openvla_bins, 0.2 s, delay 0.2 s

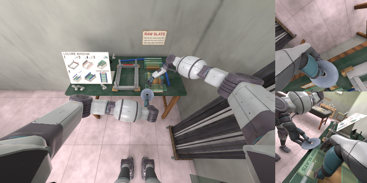R 174 -68 884, -1 73 68, -99 8 -10, 86, tips 21 5 153, 34 111 154, 9 111 154. L 85 65 866, -1 -76 65, -9 -65 -76, 1, tips 15 -40 154, 32 -62 153, 10 -61 152. Base. Head 0 54. Camera 726, 0 -59 -81

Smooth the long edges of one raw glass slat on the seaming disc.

128 128 128 128 128 128 153 129 128 128 128 128 128 128 129 128 167 127 128 129 126 126 0 127 128 128 128 128 128 127 127 128 128 128 128 128 128
